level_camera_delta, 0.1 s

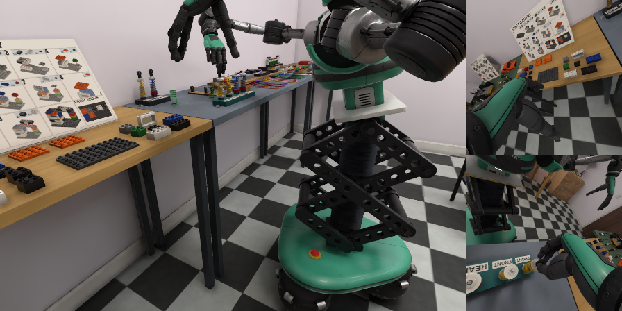R -57 105 1069, 1 100 0, 32 -1 -95, 7, tips 15 36 125, 24 59 125, 6 57 126, -10 40 66, -21 39 60. L -55 21 562, 1 100 0, 99 -1 -11, 96, tips 15 12 123, 21 -106 124, 4 -106 125, -13 -107 122, -28 -104 102. Base. Camera 1042, -1 41 91, 100 3 0

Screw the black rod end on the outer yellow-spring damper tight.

R500500500500500500493t500505500i499495500m500496500l500500500 L500500500 B500500500
